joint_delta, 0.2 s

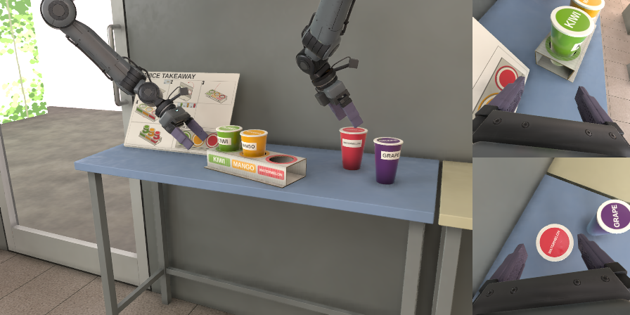R joints 22 60 -82 102 2 -59 -67, 374 -370 150, 46 -30 -83, -55 -84 0, 94. L joints -37 12 -20 86 -28 -9 151, 127 24 69, 31 -68 -67, -91 -41 0, 94. Torso joints 687. Base. Camera -712 -1023 411, 67 69 -29, 71 -70 -3

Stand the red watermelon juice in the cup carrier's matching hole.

R494492519481478500526500 B500500500
